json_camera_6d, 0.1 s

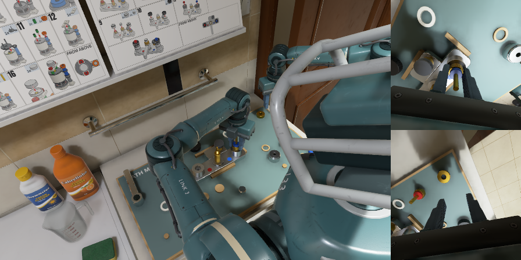R 297 -103 1063, 9 69 72, 96 -25 12, 42. L 145 52 975, 9 69 72, 84 34 -43, 27. Base. Camera 1661, -9 -69 -72
{"right": {"position": [0.297, -0.103, 1.063], "rotation": [-0.265, -0.678, 0.685, 0.960, -0.254, 0.121], "gripper": 0.042}, "left": {"position": [0.145, 0.052, 0.975], "rotation": [0.538, -0.642, 0.547, 0.838, 0.336, -0.430], "gripper": 0.027}, "base": [0.000, 0.000, 0.000]}

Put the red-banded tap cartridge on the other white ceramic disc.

{"right": {"position": [0.297, -0.103, 1.063], "rotation": [-0.265, -0.678, 0.685, 0.960, -0.254, 0.121], "gripper": 0.042}, "left": {"position": [0.145, 0.052, 0.975], "rotation": [0.530, -0.645, 0.551, 0.843, 0.330, -0.425], "gripper": 0.042}, "base": [0.000, 0.000, 0.000]}
